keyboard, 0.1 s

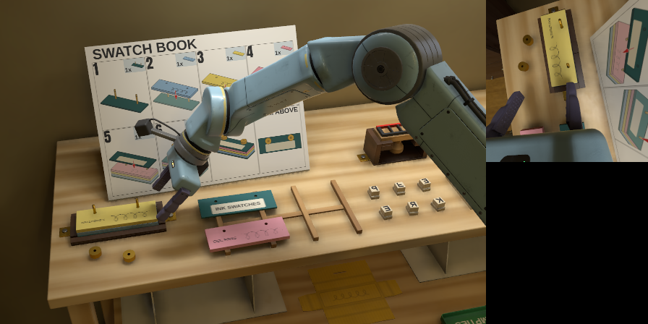R -154 690 811, -62 77 -12, -21 -1 98, 72. Base. Camera 763, 0 62 79, 100 0 0

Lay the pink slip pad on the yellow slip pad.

> d22 r1 s3
